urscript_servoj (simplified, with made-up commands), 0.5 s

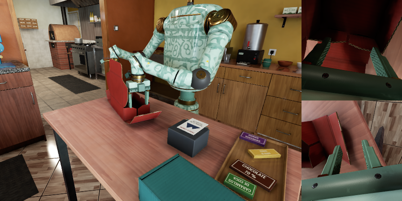R joints 14 38 -10 109 91 -110 -118, 429 -283 101, 20 33 -92, -3 -94 -34, 40. L joints 42 19 -50 96 91 -134 9, 437 116 82, -1 1 -100, -100 3 1, 80. Torso joints 386. Base. Camera 788 832 414, -47 -80 -37, -86 50 2
right: servoj([0.2502, 0.6679, -0.1763, 1.9086, 1.5802, -1.9143, -2.0641])
right: rq_move(162)
left: servoj([0.7301, 0.3369, -0.8715, 1.6715, 1.5843, -2.3443, 0.1621])
left: rq_move(69)
set_torso([0.386])
set_base([0.000, 0.000, 0.0000])

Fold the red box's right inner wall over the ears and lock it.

right: servoj([0.1773, 0.5871, -0.1001, 1.7640, 1.5007, -1.7626, -2.3166])
left: servoj([0.7043, 0.3331, -0.8657, 1.6682, 1.5217, -2.3053, 0.1251])
left: rq_move(70)
set_base([0.000, 0.000, 0.0003])
